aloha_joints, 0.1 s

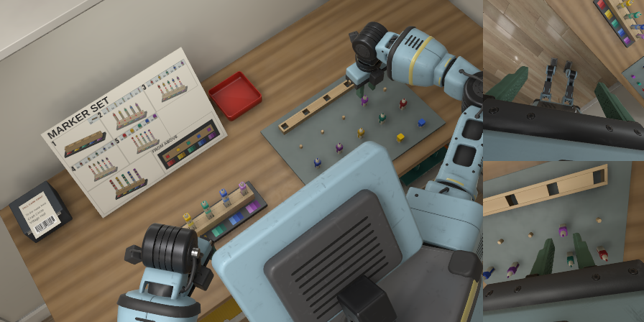R joints 103 97 -82 85 92 -83 18, 352 -677 85, 0 0 -100, -49 -87 0, 32. L joints 153 18 -81 86 -57 110 -103, 423 54 423, 0 0 -100, 0 -100 0, 110. Torso joints 391. Base. Camera 92 228 1481, 30 -36 -88, -89 -43 -13
[2.664, 0.306, -1.410, 1.492, -0.992, 1.918, -1.804, 1.00, 1.791, 1.687, -1.425, 1.483, 1.614, -1.448, 0.312, 0.29, 0.391, 0.000, 0.000, 0.000]

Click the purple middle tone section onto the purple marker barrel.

[2.664, 0.306, -1.410, 1.493, -0.992, 1.919, -1.803, 1.00, 1.776, 1.686, -1.439, 1.482, 1.614, -1.419, 0.313, 0.29, 0.391, 0.000, 0.000, 0.000]
